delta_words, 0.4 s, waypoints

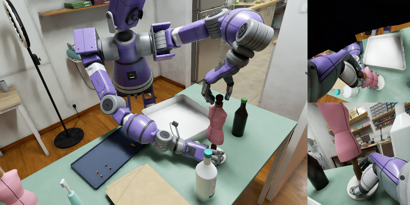R 198 630 558, 78 53 35, 53 -24 -81, 65, tips 17 7 124, 21 87 125, 4 87 125, -12 87 121. L 195 361 555, 17 98 -5, 93 -18 -31, 30, tips 16 -24 125, 21 -69 125, 4 -69 125, -12 -70 122. Base. Camera 661, -5 55 84, 100 9 0

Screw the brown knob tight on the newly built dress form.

R left 1 down 8 away 1 tipnear 1 open 4t483496498i500500500m500500500r500500500 L left 1 down 1 near 1 ccw 54 open 1t500500500i500500500m500501500r500500500 B500500500
